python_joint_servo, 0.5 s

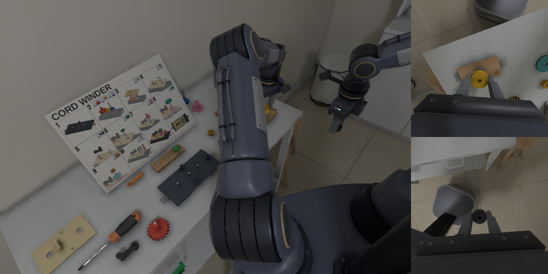R joints 39 35 54 124 -60 58 -156, 365 -195 122, 0 0 -100, 51 -86 -1, 31. L joints -20 71 9 59 -30 62 52, 572 -45 63, 0 0 -100, -20 98 0, 38. Torso joints 523. Base. Camera -92 274 696, 67 -8 -74, -20 -98 -8
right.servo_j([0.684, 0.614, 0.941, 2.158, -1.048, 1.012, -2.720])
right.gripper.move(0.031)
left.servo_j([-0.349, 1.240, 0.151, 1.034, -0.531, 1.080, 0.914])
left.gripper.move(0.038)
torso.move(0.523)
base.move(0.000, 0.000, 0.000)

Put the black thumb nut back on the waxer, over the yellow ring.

right.servo_j([0.683, 0.615, 0.940, 2.158, -1.050, 1.011, -2.718])
right.gripper.move(0.001)
left.servo_j([-0.327, 1.287, 0.164, 1.032, -0.565, 1.041, 0.928])
left.gripper.move(0.033)
